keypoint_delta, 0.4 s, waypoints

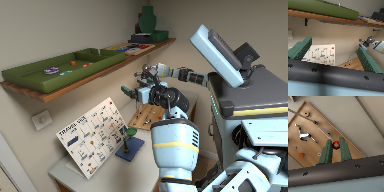R -55 597 1168, -33 91 -26, -60 2 80, 18. L -37 255 566, -57 7 82, 82 -1 58, 110. Base. Camera 782, -2 48 88, 100 4 0

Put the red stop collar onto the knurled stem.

R387470333543522569566519543 L500500500
